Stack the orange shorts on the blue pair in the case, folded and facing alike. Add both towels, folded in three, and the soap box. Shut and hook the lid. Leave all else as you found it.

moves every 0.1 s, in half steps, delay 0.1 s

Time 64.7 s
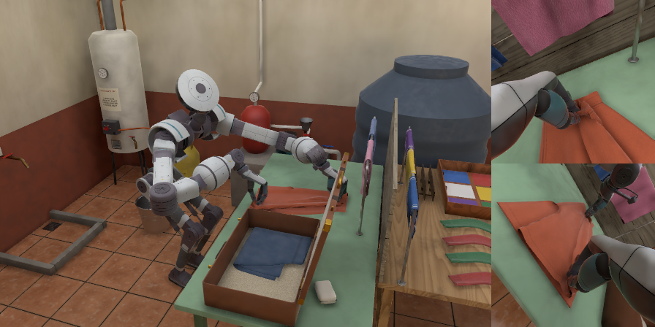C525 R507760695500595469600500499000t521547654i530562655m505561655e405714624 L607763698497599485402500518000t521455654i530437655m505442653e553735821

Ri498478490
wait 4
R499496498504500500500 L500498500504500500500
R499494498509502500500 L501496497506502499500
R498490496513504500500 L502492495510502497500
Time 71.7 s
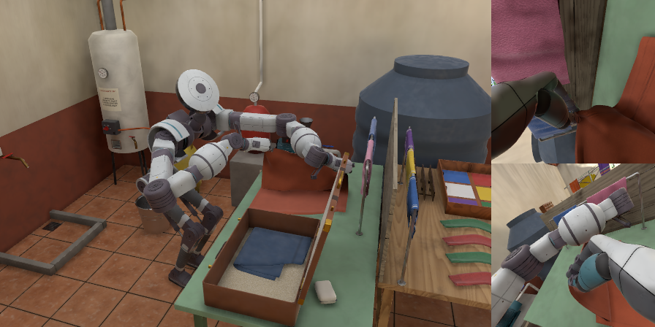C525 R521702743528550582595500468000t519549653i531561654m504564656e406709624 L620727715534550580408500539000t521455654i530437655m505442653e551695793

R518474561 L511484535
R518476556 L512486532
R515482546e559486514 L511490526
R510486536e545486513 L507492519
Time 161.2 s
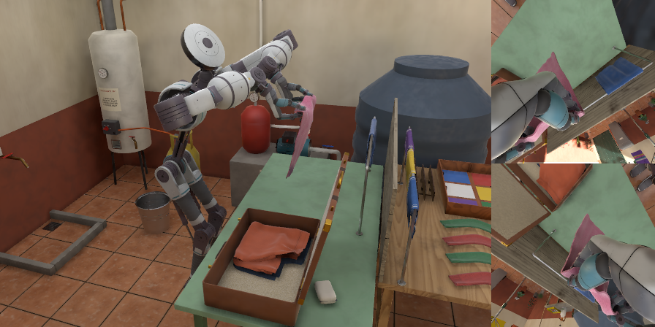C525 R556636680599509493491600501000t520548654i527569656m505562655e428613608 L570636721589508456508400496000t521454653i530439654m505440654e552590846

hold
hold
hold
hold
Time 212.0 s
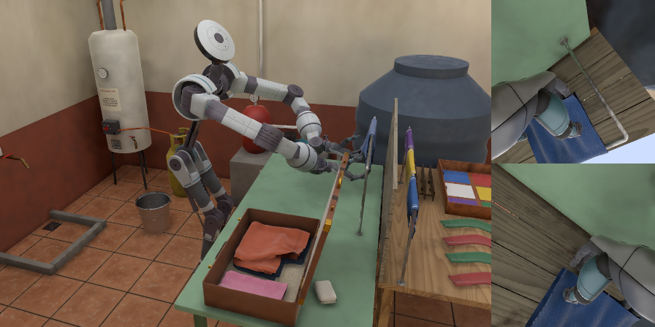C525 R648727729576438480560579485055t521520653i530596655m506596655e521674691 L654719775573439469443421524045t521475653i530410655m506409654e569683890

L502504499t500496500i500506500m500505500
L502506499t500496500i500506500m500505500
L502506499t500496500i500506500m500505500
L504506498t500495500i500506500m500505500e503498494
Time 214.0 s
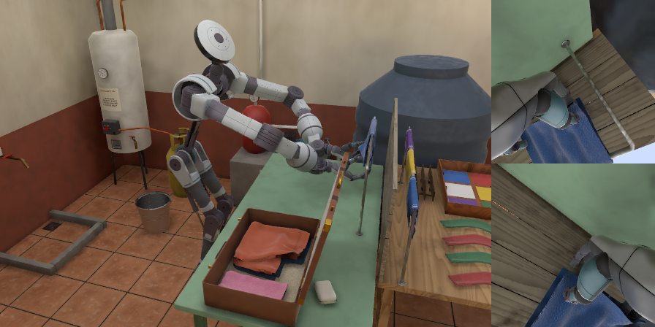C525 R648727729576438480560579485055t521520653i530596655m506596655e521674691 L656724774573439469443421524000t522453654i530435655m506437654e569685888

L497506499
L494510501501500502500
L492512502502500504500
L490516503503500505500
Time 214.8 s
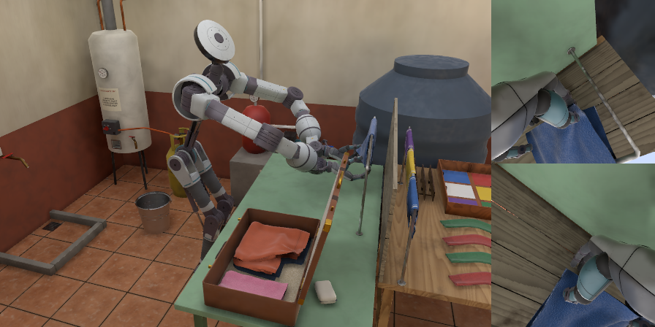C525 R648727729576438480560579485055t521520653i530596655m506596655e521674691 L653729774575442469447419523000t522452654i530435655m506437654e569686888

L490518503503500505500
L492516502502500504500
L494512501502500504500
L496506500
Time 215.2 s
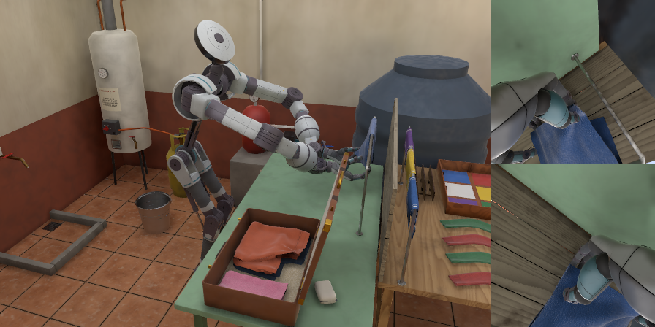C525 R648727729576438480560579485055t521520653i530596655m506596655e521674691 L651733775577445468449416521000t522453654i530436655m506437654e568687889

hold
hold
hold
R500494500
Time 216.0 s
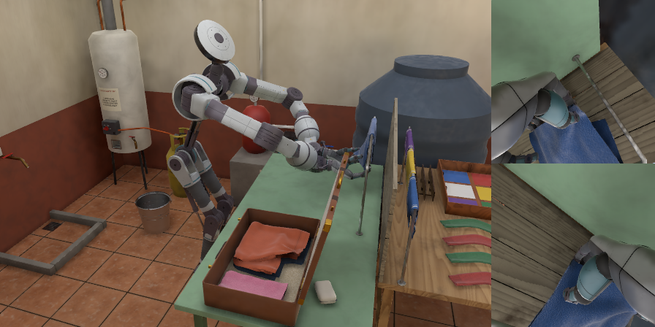C525 R648724729576439480559579485055t521520653i530596655m506596655e520672690 L651733775577446468450416521000t522453654i530436655m506437654e568687889

R493488504
R488492506
R485496506
R483498507
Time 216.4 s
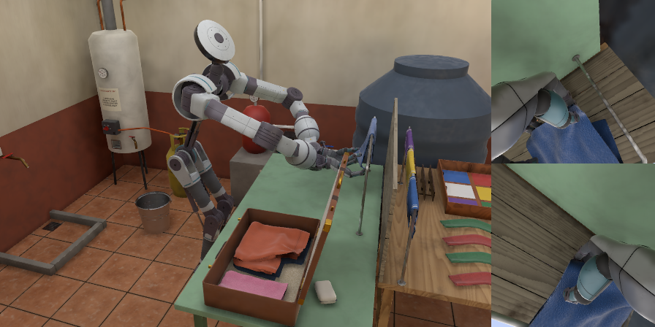C525 R646722729577439480559579485055t521520653i530596655m506596655e520671689 L651733775577446468450416521000t522453654i530436655m506437654e568687889

R483498507e498494496
R482498505e498494496
R483498507e497496495
R488502504
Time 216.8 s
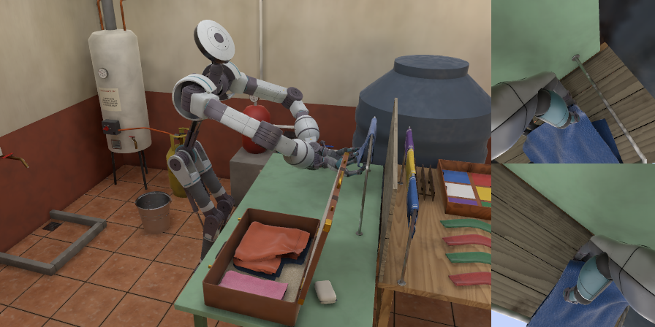C525 R642722731576439480559579485055t521520653i530596655m506596655e519670687 L651733775577446468450416521000t522453654i530436655m506437654e568687889

hold
hold
hold
hold
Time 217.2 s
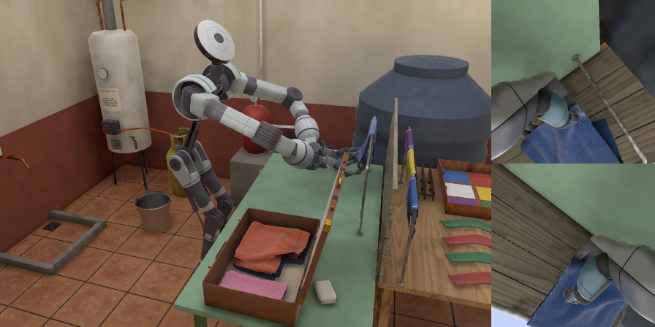C525 R641722731576439480560579485055t521520653i530596655m506596655e518670687 L651733775577446468450416521000t522453654i530436655m506437654e568687889

hold
hold
hold
R499502503
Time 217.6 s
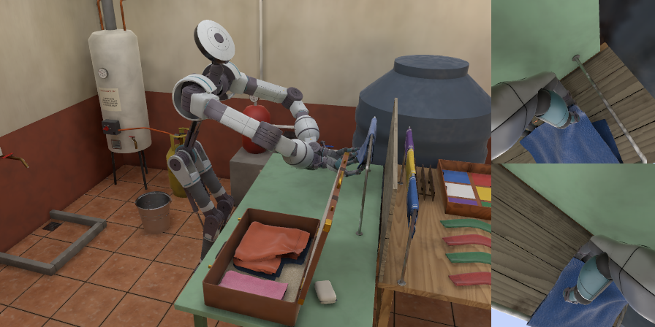C525 R641722731576438480560579485055t521520653i530596655m506596655e519670687 L651733775577446468450416521000t522453654i530436655m506437654e568687889

hold
R500500500
hold
hold
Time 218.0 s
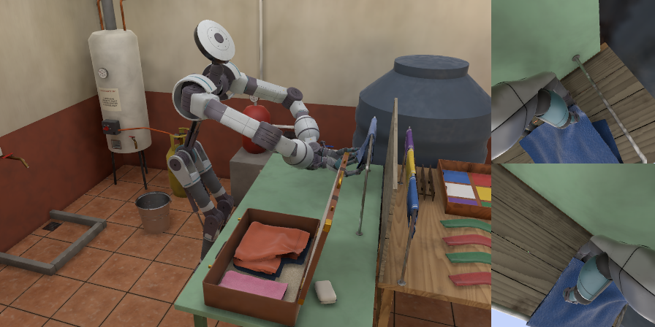C525 R641722731576438480560579485055t521520653i530596655m506596655e519670687 L651733775577446468450416521000t522453654i530436655m506437654e568687889

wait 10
R500502500t500502500i500497500m500497500
R502504499t500505500i500495500m500494500
R503506501i500495500
R502506499t500504500i500495500m500494500
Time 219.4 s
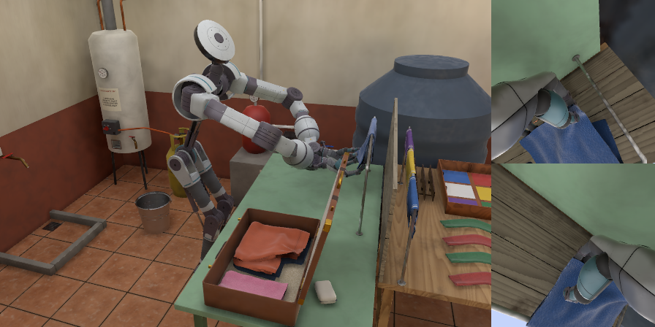C525 R641723731576438480560579485047t521524653i530592655m506591655e519671687 L651733775577446468450416521000t522453654i530436655m506437654e568687889

R502506499t500504500i500495500m500494500
R502506499i500495500m500494500
R502506499t500504500i500495500m500494500
R502506499t500504500i500495500m500494500
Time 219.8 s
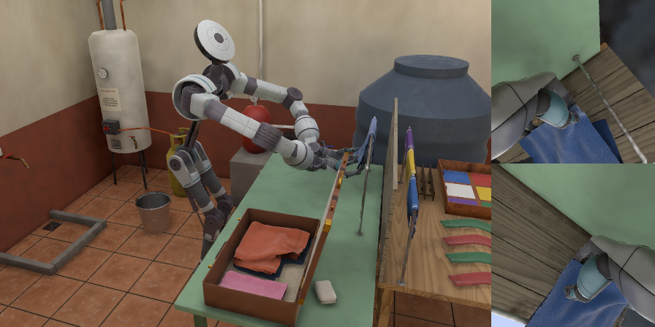C525 R642724731576438480560579485037t521528653i530586655m506584655e519672688 L651733775577446468450416521000t522453654i530436655m506437654e568687889

R502504499t500504500i500495500m500494500
R502506499t500504500i500494500m500494500
R502506499t500505500i500494500m500494500
R503506501t500505500i500494500m500494500
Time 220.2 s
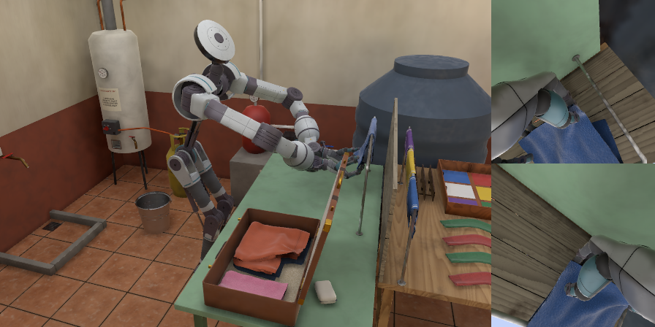C525 R642725731576438480560579485026t521532653i530580655m506578655e519672688 L651733775577446468450416521000t522453654i530436655m506437654e568687889

R503506501t500505500i500494500m500494500
R502506499t500505500i500494500m500494500
R502506499t500505500i500494500m500494500
R502506499t500505500i500494500m500494500
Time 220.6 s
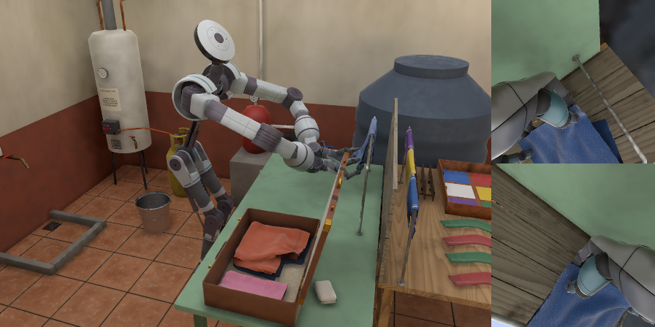C525 R642726731576438480560579485013t522538653i530572655m506570655e519673689 L651733775577446468450416521000t522453654i530436655m506437654e568687889

R502506499t500505500i500494500m500494500
R502506499t500505500i500493500m500494500
R503504501t500505500i500493499m500495499
R503504501t500506500i500494499
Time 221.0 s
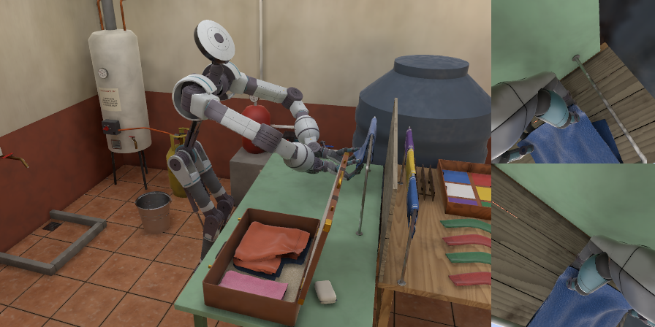C525 R643728730576438480560579485000t522543654i530565656m506562655e519674689 L651733775577446468450416521000t522453654i530436655m506437654e568687889

Rt500507500
R500502500t500504499
Rt501515495i499488496m500495498
Rt502526490i498480492m501491496
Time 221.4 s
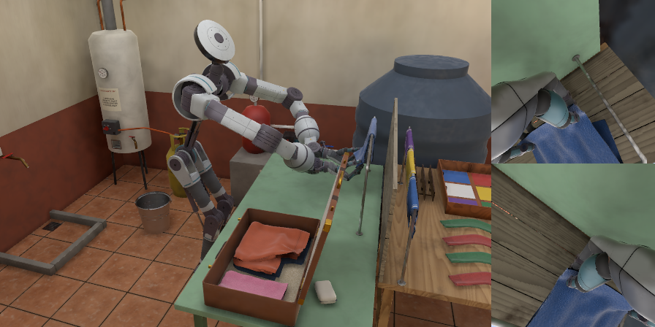C525 R643728730576438480560579485000t522545654i530565656m506562655e519674689 L651733775577446468450416521000t522453654i530436655m506437654e568687889

Rt504534486i498476489m501489494
R492498502501500502500t504534486 L495496503e503492501
R479496507502500504500 L487490505501500502500
R463490510502500508500e492478480 L475482508502500504500
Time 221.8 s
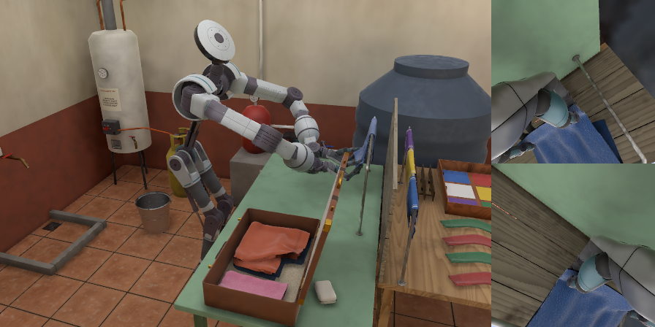C525 R642728731577439480559579485000t521546654i529563655m505560654e519674689 L650733775577446467450416521000t522453654i530436655m506437654e568687890

R449486515503500510500 L465476511502500508500
R441478517504500512500 L460468514502500508500
R439474521503500514500 L460460514504500507500
R439470518504502516500e482462469 L457458513504500507500
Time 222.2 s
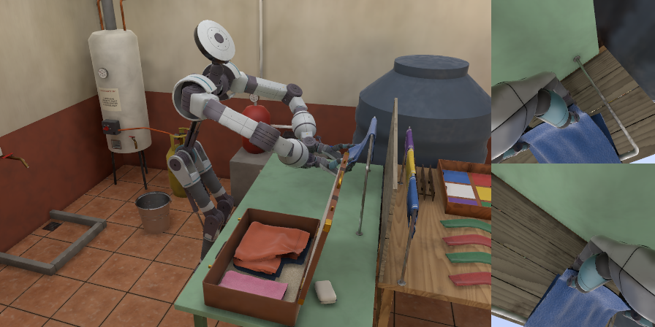C525 R632725734582446479552584487000t521546654i530563655m505560654e516669683 L643728778580451466454413519000t522453654i530436655m506437654e568683895

R444468518504502516500e483460473 L459456512504500507500
R452464516505500513500e484460474 L464452512502500508500
R457462513504500512500 L466450513503500510500
R464454512504500512500 L468446512505500509500e501458524
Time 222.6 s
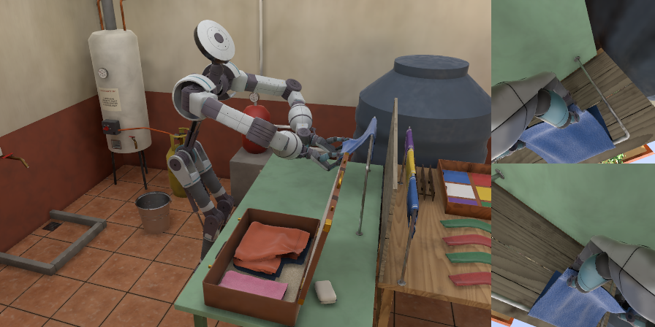C525 R621719737587456478542590489000t521546654i530563655m505560654e512661677 L635719780583457465460410517000t522453654i530436655m506437654e567676902

R468446512503500510500 L471442509505500509500e502454521
R472440510503500510500 L473436509503500510500e500454522
R475436508503500510500 L473436509504500512500e499454521
R477430508503500510500 L475432508506500511500
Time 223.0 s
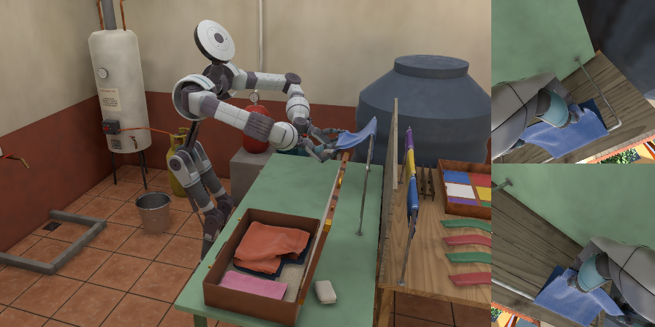C525 R613706740591465477534594492000t521546654i530563655m505560654e508650672 L628705783586465463468406514000t522452654i530436655m506437654e567665908

R477426508504500512500 L477430508505500509500
R477426508504500512500 L476430506503500510500
R477426508503500510500e482440487 L475430508504500512500
R477428508503500510500e484440490 L475432508504500512500
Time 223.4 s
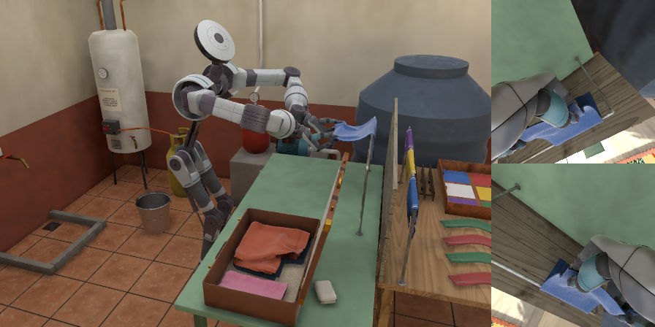C525 R609694741593472477527596494000t521546654i530563655m505560654e505641669 L623693784588472462474404511000t522452654i530436655m506437654e567658911

R476428510503500510500e481442490 L475430508503500510500
R473436509502500512500e482448491 L473436509504500512500
R473432509503500510500e480446492 L473432509505500509500
R472438510504500512500 L471438509506500511500
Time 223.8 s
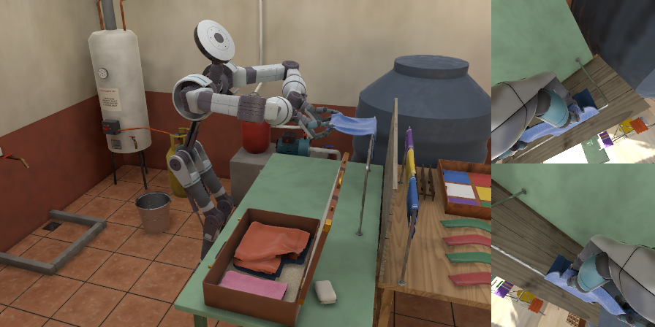C525 R603680743595480478519598495000t521546654i530563655m505560654e501629667 L618680786590480461482402508000t522452654i530436655m506437654e566648915

R473432509503500510500 L471434509506500511500
R472436508502500512500 L471436509504500512500e493448513
R471438509504500512500 L472436510503500510500
R472436510504500512500 L472434510503500510500
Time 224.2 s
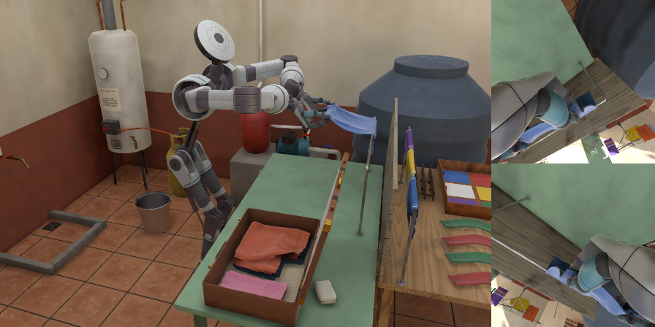C525 R597667745597489478511599497000t521546654i530563655m505560654e497619666 L611667788591488460489401505000t522452654i530436655m506437654e565639917

R472436510503500510500 L472438510506500511500
R472436510503500510500 L472436510506500511500
R472438510502500512500e477448503 L471436509506500511500e496478502
R472436510502500512500e476448506 L471438509504500512500e488452504
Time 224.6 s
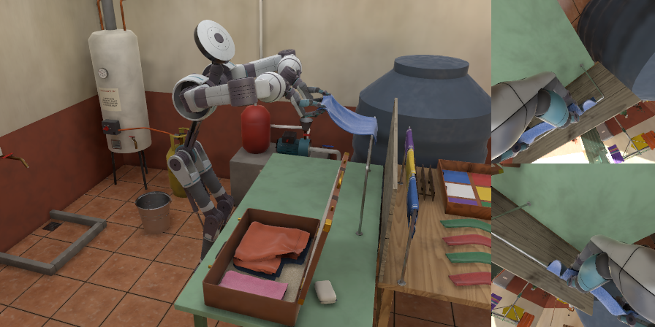C525 R591655747597497478503600500000t521546654i530563655m505560654e492610665 L605654791591497459497400501000t522452654i530436655m506437654e563630919

R472436510504500512500e476452506 L471440509504500512500
R473440509503500510500 L471438509505500509500
R475446508503500510500 L472446508505500509500
R479458507502500508500 L480458506503500510500
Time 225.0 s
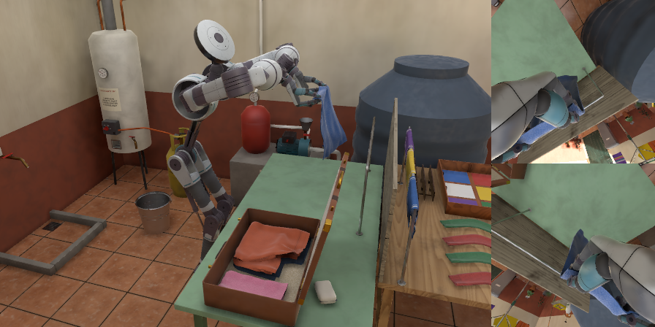C525 R584643750598505479495600501000t521546654i530563655m505560654e487600666 L598642793591505459504400498000t522452654i530436655m506437654e560620920

R487466505501500506500 L487468505
R493482504 L492482502502500504500
hold
hold
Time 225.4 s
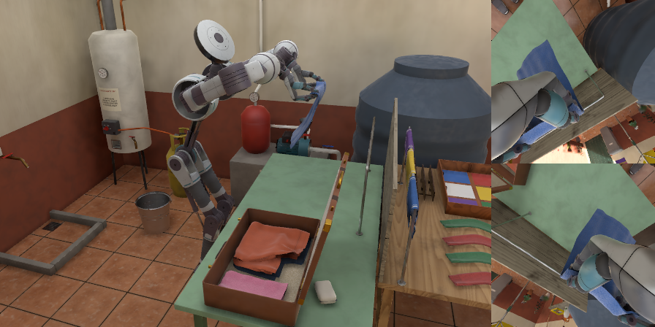C525 R581637751597509479491600502000t521546654i530563655m505560654e485596666 L595637794591509459508400496000t522452654i530436655m506437654e559616920

hold
hold
hold
hold
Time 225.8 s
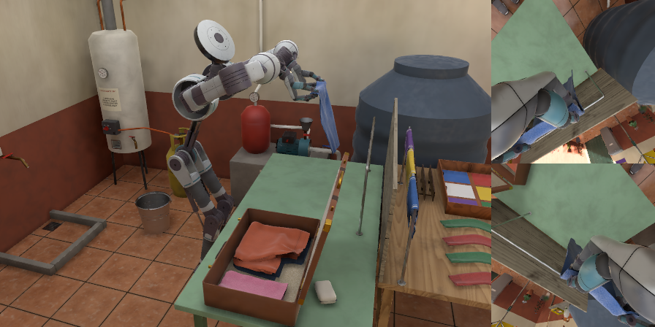C525 R581637751597509479491600502000t521546654i530563655m505560654e485596666 L596637793591509459508400496000t522452654i530436655m506437654e559616920

hold
hold
hold
hold
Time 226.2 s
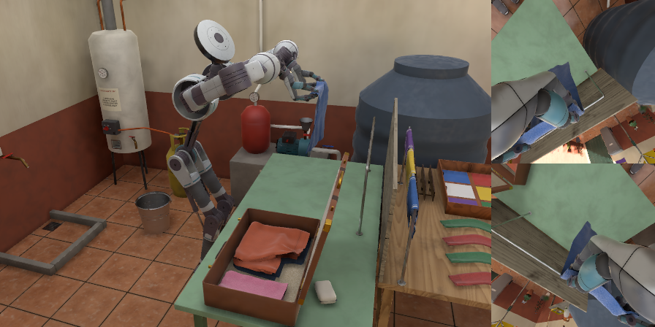C525 R581637751597509479491600502000t521546654i530563655m505560654e485596666 L596637793591509459508400496000t522452654i530436655m506437654e559616920

hold
hold
hold
hold
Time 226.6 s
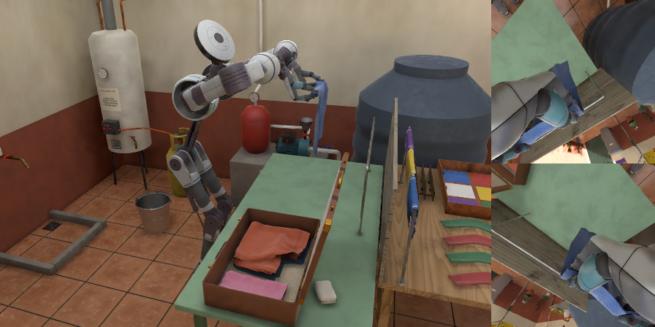C525 R581637751597509479491600502000t521546654i530563655m505560654e485596666 L596637793591509459508400496000t522452654i530436655m506437654e559616920

hold
hold
hold
hold
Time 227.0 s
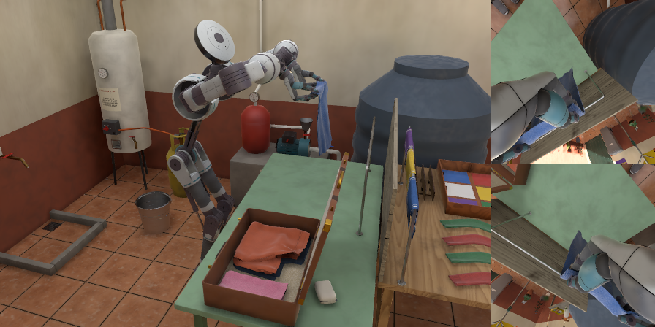C525 R581637751597509479491600502000t521546654i530563655m505560654e485596666 L596637793591509459508400496000t522452654i530436655m506437654e559616920

hold
hold
hold
hold
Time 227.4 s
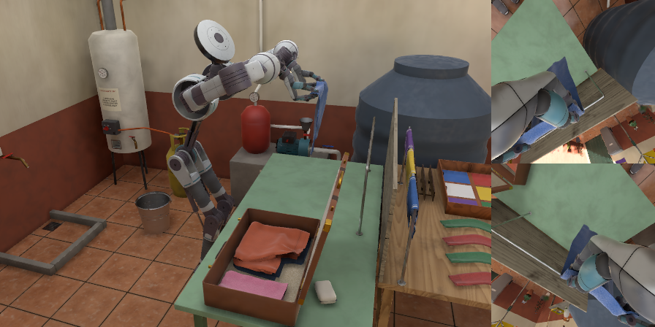C525 R581637751597509479491600502000t521546654i530563655m505560654e485596666 L596637793591509459508400496000t522452654i530436655m506437654e559616920

hold
hold
hold
hold
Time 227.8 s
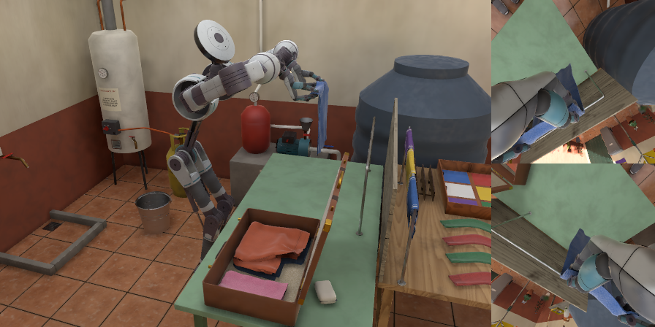C525 R581637751597509479491600502000t521546654i530563655m505560654e485596666 L596637793591509459508400496000t522452654i530436655m506437654e559616920

hold
hold
hold
hold
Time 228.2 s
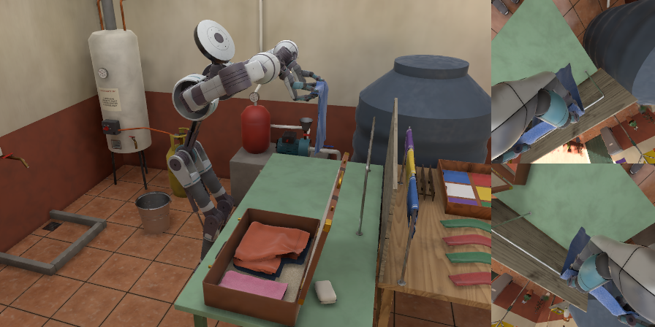C525 R581637751597509479491600502000t521546654i530563655m505560654e485596666 L596637793591509459508400496000t522452654i530436655m506437654e559616920

hold
hold
hold
hold
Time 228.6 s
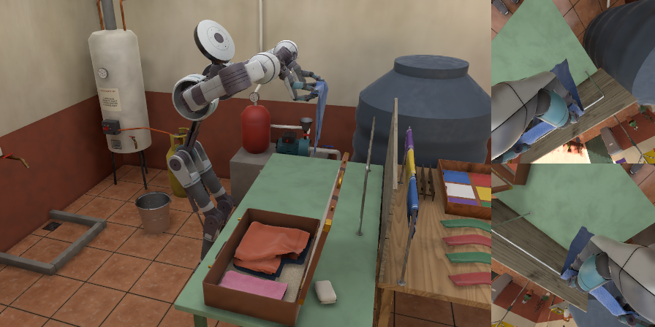C525 R581637751597509479491600502000t521546654i530563655m505560654e485596666 L596637793591509459508400496000t522452654i530436655m506437654e559616920

hold
hold
hold
B500499499
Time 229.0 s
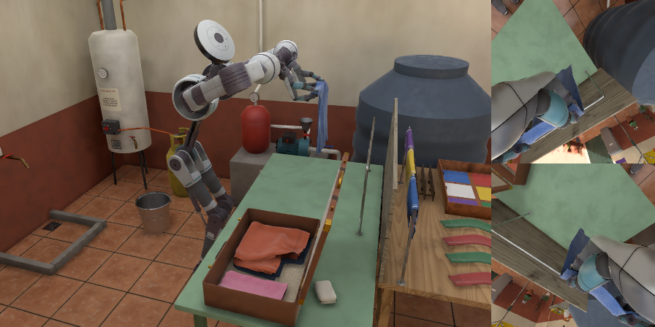C525 R581637751597509479491600502000t521546654i530563655m505560654e485596666 L596637793591509459508400496000t522452654i530436655m506437654e559616920

B502497496
B504494490
B506490483
B508485477
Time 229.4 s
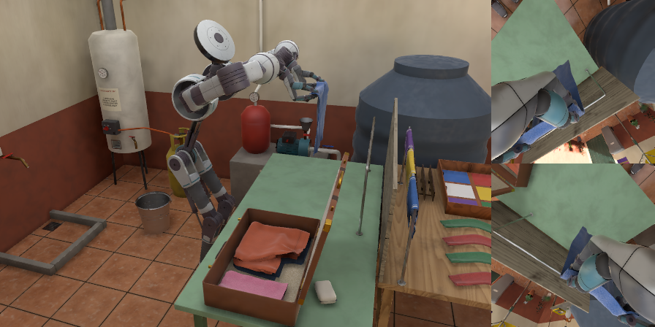C525 R580637747597509477491600502000t521546654i530563655m505560654e483596665 L596637789590509457508400496000t522452654i530436655m506437654e561616917

B510481471
B512477466
B513474460
B515471456
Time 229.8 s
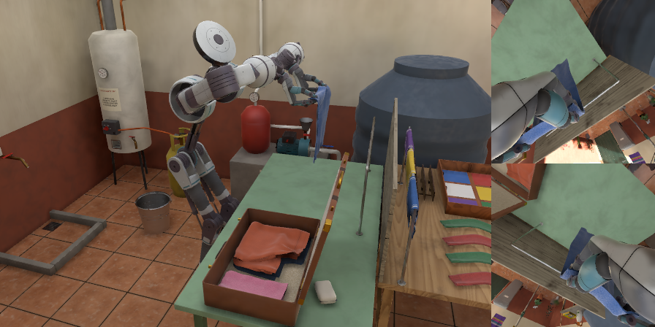C525 R576637724594509468492600503000t521546654i530563655m505560654e472596652 L594637765586509449508400496000t522452654i530435655m506437654e570616898

B516468451
B517465448
B518463444
B519462441
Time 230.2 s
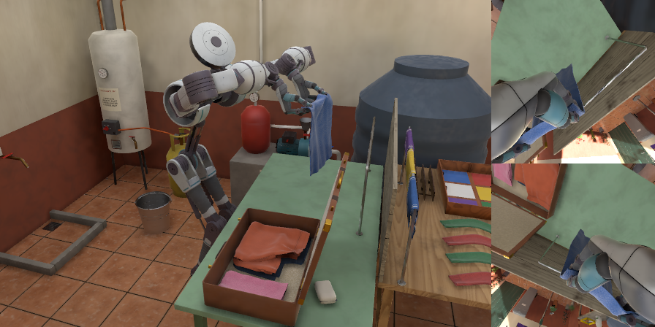C525 R563637689589509455492600504000t521546654i530563655m505560654e451596634 L588637727578509438507400494000t522452654i530435655m506437654e582616863

B520461439
B520459438
B521458438
B521458437
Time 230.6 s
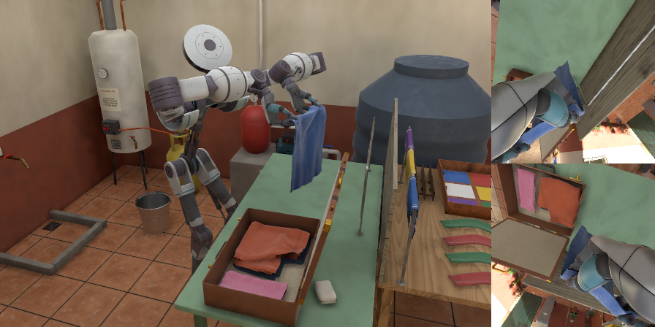C525 R541637649580509440493600505000t521546654i530563655m505560654e422596614 L572637682565509425506400493000t522452654i530435655m506437654e590616818

B520459437
B519460438
B519461441
B519462443
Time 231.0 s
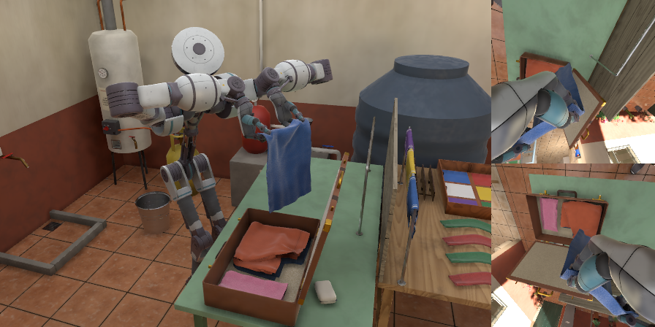C525 R511637612568509427494600506000t521546654i530563655m505560654e388596600 L547637639551509414505400492000t522452654i530435655m506437654e590616770

B518464446
B517467449
B516470453
B514473458
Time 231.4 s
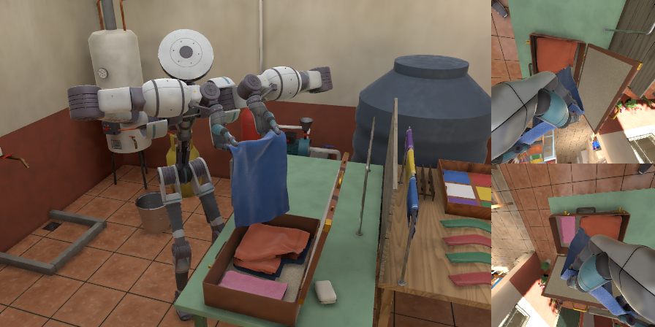C525 R477637583554509416495600507000t521546654i530563655m505560654e350596592 L518637604536509407503400491000t522452654i530435656m506437654e581616720

L503498505 B512476463
B511479468
B509483474
B507487480
